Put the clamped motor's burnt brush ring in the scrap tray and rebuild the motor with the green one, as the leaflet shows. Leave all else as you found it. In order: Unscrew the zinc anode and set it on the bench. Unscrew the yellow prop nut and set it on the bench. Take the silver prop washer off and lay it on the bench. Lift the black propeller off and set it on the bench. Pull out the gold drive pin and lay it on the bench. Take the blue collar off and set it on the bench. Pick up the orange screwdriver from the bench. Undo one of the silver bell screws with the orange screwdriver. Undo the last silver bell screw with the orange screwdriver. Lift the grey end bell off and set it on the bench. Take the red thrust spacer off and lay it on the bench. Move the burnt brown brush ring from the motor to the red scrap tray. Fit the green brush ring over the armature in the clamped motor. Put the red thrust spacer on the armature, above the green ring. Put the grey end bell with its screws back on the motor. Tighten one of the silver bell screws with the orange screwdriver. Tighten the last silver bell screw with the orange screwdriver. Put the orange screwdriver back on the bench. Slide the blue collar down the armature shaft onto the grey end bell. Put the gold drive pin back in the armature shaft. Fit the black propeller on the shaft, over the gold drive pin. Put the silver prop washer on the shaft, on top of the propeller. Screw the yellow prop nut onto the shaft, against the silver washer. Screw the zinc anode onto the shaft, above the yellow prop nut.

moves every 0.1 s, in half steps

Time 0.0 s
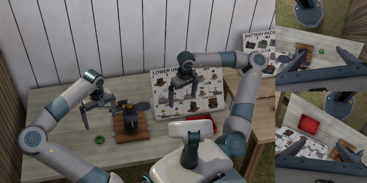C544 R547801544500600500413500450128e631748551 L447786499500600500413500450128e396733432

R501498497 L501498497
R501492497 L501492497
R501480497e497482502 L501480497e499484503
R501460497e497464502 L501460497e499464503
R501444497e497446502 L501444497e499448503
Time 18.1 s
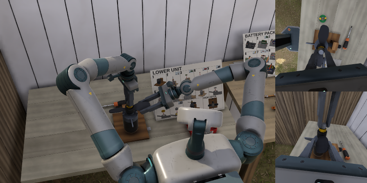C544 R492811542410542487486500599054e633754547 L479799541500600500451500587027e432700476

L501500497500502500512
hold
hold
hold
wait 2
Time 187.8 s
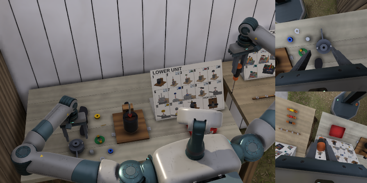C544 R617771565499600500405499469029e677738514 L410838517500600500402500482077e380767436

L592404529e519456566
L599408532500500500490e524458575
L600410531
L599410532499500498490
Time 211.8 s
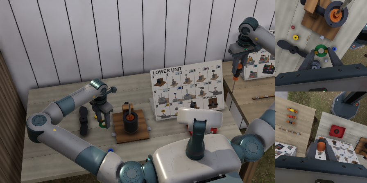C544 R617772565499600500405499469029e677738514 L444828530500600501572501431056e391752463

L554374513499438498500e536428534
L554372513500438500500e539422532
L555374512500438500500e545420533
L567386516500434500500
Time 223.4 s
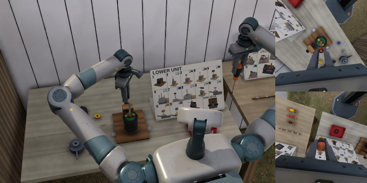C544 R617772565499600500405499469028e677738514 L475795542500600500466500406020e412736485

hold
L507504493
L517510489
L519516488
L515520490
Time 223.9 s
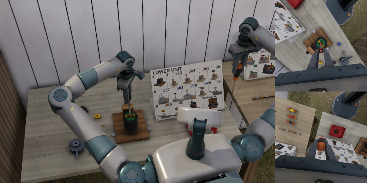C544 R617772565499600500405499469028e677738514 L478797541500600500466500406020e413736486

L507522493
L501520494
L498514497
L498506497
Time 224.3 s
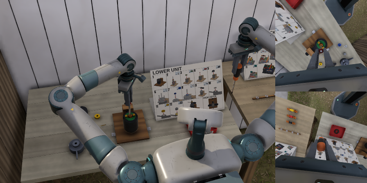C544 R617772565499600500405499469028e677738514 L479800541500600500466500406020e413738487

hold
hold
L499518498e499508503
L499542498e499518506
L498566497
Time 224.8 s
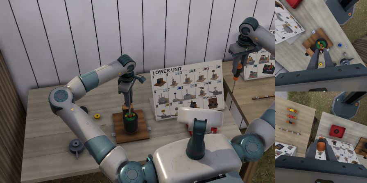C544 R617772565499600500405499469028e677738514 L479803541500600500466500406020e412739487

L498578497
L499582498
L499580498
L498568497
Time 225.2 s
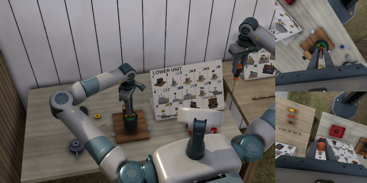C544 R617772565499600500405499469028e677738514 L479816541500600500466500406020e411746488

L498552497
L500530496
hold
hold
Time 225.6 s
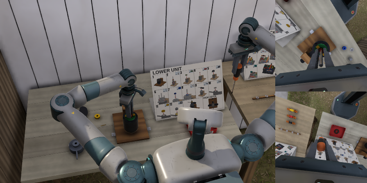C544 R617772565499600500405499469028e677738514 L479823541500600500466500406020e411750489

hold
R472498494 L499502498500500500513
R445496488 L499498498
R410496482 L499478498
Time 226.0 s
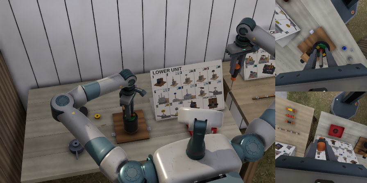C544 R614772564499600500405499469028e676738515 L479823541500600500466500406033e411751489

R388496477e442464542 L498452497
R375496475e432460546 L498426497
R371496473e423456547 L498414497
R370496474 L501408497
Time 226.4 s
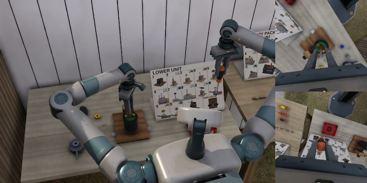C544 R592771561500600500405500469028e666731522 L478812541500600501466500406033e411745488

R370498474 L499408498e512448492
R370498474 L498408497
R370498474 L492412495500502500527
R371496473e398466541 L469428484500510500500
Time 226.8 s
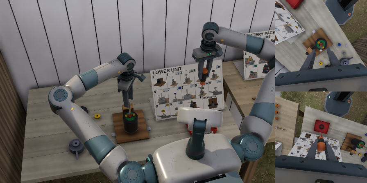C544 R571772557500600500405500469028e651726530 L478797541500600501465500406060e413737486

R374496474e397466535 L436452474500520500540
R388496477 L405480463500532500538
R406496479 L385506457500538500500
R441496486 L381534455498542501500
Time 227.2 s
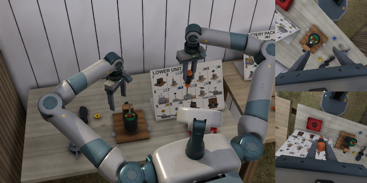C544 R552771553500600500405500469028e636720535 L463794535500600501449501414098e404737477

R471498492 L388554458498544501500e428556425
L396572460498544501500e439556430
L402580463500544500500
L402586463500542500500
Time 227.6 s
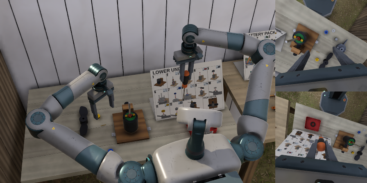C544 R550771553499600500405499469028e633720535 L445806529501600500429501430098e393747464

L402586463501542502500
L402586463499542503500
L402586463501542502500
R503498498 L404586464500542500500
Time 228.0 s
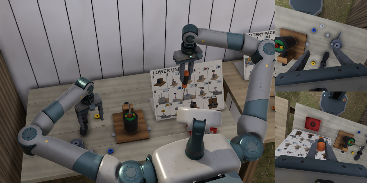C544 R550771553499600500405499469028e633720535 L428821523500600500414501449098e385757452

L402586463500542500500e473544432
R503498498 L404584464501542502500e478538436
L405582463501542502500e482534438
L417574467501536502500e487532449
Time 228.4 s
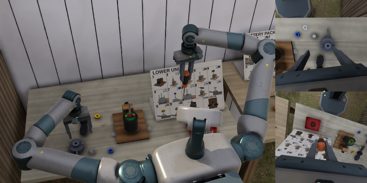C544 R550771553499600500405499469028e633719536 L412835517501600500404501471098e381764439

L431560473501530502500e491522460
L458536482501520502500e495514477
L480516491
hold
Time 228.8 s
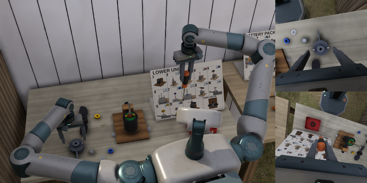C544 R550771553499600500405499469028e633720535 L405842514501600500402501482098e379767433

L502498499
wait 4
R506498498 L507496500
R507500500
hold
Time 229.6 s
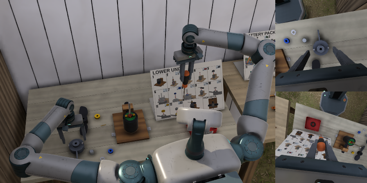C544 R550771553499600500405499469028e633720535 L405842515500600500402500482098e379767433

hold
hold
L502516499500498500500
L503532501500496500500
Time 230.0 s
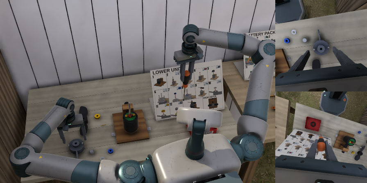C544 R551771553499600500405499469028e633720535 L405842515500600500402500482098e379767433

L503546501
L503546501
L502544499
L503542498
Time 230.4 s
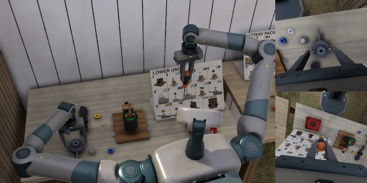C544 R551772553499600500405499469028e633720535 L405850515500600500402500481098e380770434

L502540499
L502538499
L502526499
hold
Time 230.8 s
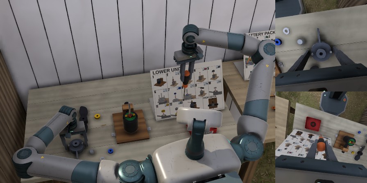C544 R551771553499600500405499469028e633720535 L405856515500600500402500481098e380772435

hold
L503498498500498500460
L503498498500498500460
L502498499500500500460
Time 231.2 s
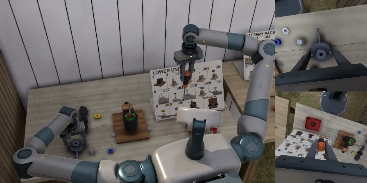C544 R551771553499600500405499469028e633720535 L405857515501600500402501480082e380773435

L502498499501500502490
L502498499501500502490
L502498499500500500490
hold
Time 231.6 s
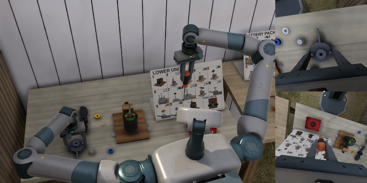C544 R551771553499600500405499469028e633720535 L405857515500600500402500480082e380773435

hold
hold
L502476499
L504452500
L523422509e502470515
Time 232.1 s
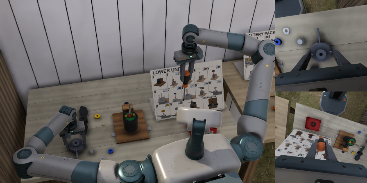C544 R551772553499600500405499469028e633720535 L405855515501600500402501480082e380772435

L543400520
L567394531
L579394538
L586398542
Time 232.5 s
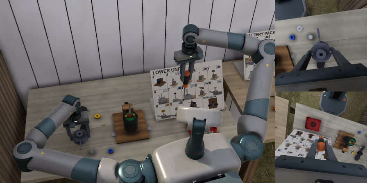C544 R551772553499600500405499469028e633720536 L414839519500600500402500480082e381766441

L589400543500502500500e528458582
L589400543e532450579
R502496496 L589398543
L591398542
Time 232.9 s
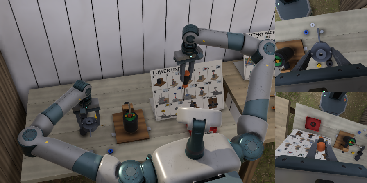C544 R551772553499600500405499469028e633720535 L426825526500600500402500481082e386758453

L591398542
L591400542
L588400541500502500500
L588400541
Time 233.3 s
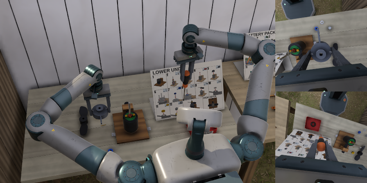C544 R551771553499600500405499469028e633720535 L443807534500600500402500481082e393750466

L589402543e565440575
L593418545e570444576
L596438546e571456573
L585466540e564474566
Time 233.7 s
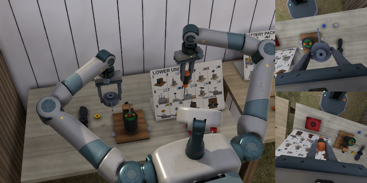C544 R551771553499600500405499469028e633720535 L458793542500600500402500482082e404740478

L570488531e551490553
L541500519e530498533
hold
L504498500
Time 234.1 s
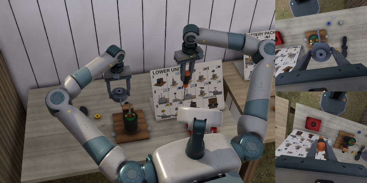C544 R551771553499600500405499469028e633720535 L467792547500600500402500482082e410739485

hold
hold
hold
L517498489
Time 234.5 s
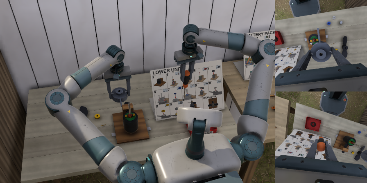C544 R551771553499600500405499469028e633720535 L467792547500600500402500482082e410739485

L535500480500498500500
L556502469
L566506465500496500500
L557520471
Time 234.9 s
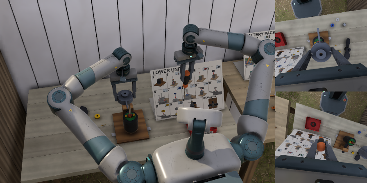C544 R551771553499600500405499469028e633720535 L475793542500600500402500480082e412738486

L538536481
L517544489
L506542494
L501534497
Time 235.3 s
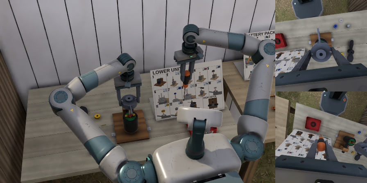C544 R551771553499600500405499469028e633720535 L479800541500600500402500480082e413741488

L500528496e500514504
L501518497e502506503
hold
hold
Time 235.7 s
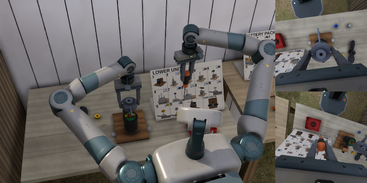C544 R551771553499600500405499469028e633720535 L479804541500600500402500480082e412743488

hold
hold
hold
L500496496
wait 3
L499518498
